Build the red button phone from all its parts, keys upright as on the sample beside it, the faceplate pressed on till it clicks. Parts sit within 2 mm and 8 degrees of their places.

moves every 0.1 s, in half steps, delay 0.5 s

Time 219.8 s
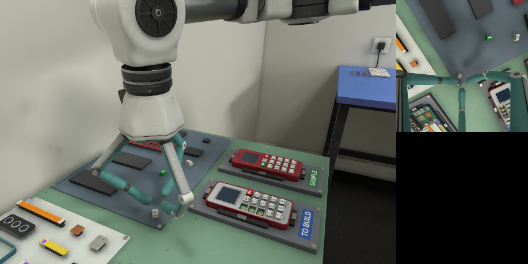C525 R484575331500600501599499515021t500483667i514508667m485508667e551496388

hold
hold
hold
hold
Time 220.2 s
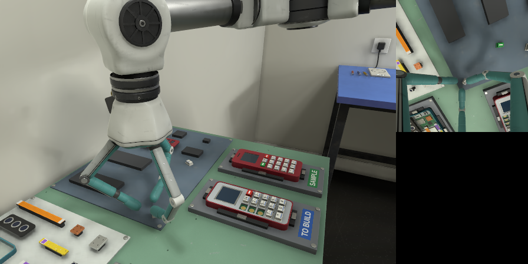C525 R482576331500600500598500518021t500483667i514508667m485508667e551496387

R500508500
R500518500500502498500
R500520500
R500516500t500503500i498499500m502499500
R502508500t500505500i496498500m504498500
Rt500505500i496498500m504498500
Rt500504500i496498500m504498500
R502500498t500501499i499499499m502499499
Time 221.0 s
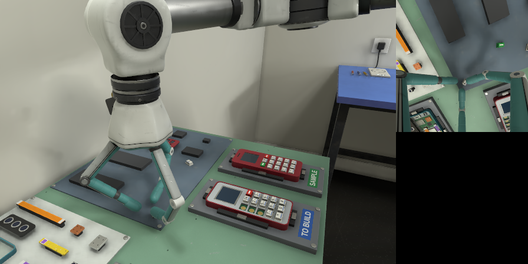C525 R482578331500600500598500518021t500483667i514508667m485508667e551497387

hold
hold
hold
R500492498
